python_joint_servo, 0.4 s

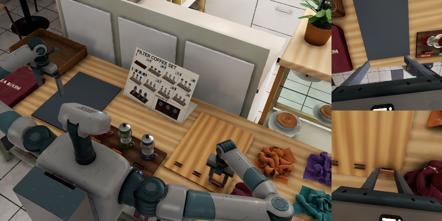R joints 85 73 -99 126 -99 80 -123, 450 -392 37, 0 0 -100, -5 -100 0, 55. L joints 108 87 -90 114 99 -106 28, 422 543 236, 0 0 -100, 0 -100 0, 128. Torso joints 644. Base. Camera -389 -498 1381, 62 29 -73, 46 -89 3
right.servo_j([1.488, 1.273, -1.726, 2.191, -1.728, 1.393, -2.154])
right.gripper.move(0.055)
left.servo_j([1.889, 1.521, -1.567, 1.991, 1.721, -1.857, 0.494])
left.gripper.move(0.128)
torso.move(0.644)
base.move(0.000, 0.000, 0.000)

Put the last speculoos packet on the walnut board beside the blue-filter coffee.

right.servo_j([1.514, 1.272, -1.706, 2.204, -1.696, 1.428, -2.146])
right.gripper.move(0.052)
